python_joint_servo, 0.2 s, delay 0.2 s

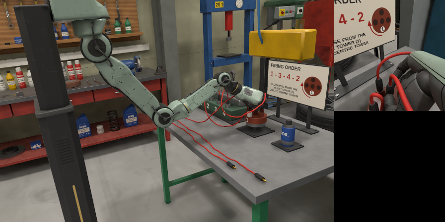R joints 9 30 87 -14 -69 66, 821 -133 134, 53 26 -81, 45 -89 1, 4, tips 21 39 129, 25 69 132, 8 54 75, -14 52 67. Torso joints 602. Base. Camera -150 -1023 575, 42 85 -32, 88 -47 -8
arm.servo_j([0.160, 0.524, 1.522, -0.237, -1.197, 1.147])
arm.gripper.move(0.004)
arm.move_thumb(0.021, 0.039, 0.129)
arm.move_index(0.025, 0.069, 0.132)
arm.move_middle(0.008, 0.054, 0.075)
arm.move_ring(-0.014, 0.052, 0.067)
torso.move(0.602)
base.move(0.000, 0.000, 0.000)

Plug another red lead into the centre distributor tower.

arm.servo_j([0.164, 0.524, 1.535, -0.234, -1.211, 1.140])
arm.gripper.move(0.000)
arm.move_thumb(0.024, 0.062, 0.117)
arm.move_index(0.028, 0.047, 0.117)
arm.move_middle(0.008, 0.055, 0.074)
arm.move_ring(-0.014, 0.053, 0.066)
